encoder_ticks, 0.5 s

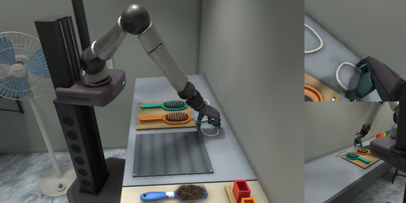R joints 24 56 25 102 4 -7 -38, 594 15 7, 0 0 -100, 95 32 0, 55, tips 15 -1 125, 15 94 126, 6 44 65, -9 41 58, -21 40 53. Torso joints 687. Base. Camera 604 -876 647, -26 83 -49, 96 27 -6
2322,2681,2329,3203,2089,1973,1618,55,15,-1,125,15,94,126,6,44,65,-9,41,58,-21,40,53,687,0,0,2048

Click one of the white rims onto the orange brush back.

2223,2568,2234,3247,2189,1987,1691,39,15,11,126,15,83,126,6,45,63,-10,42,56,-21,42,51,687,0,0,2048
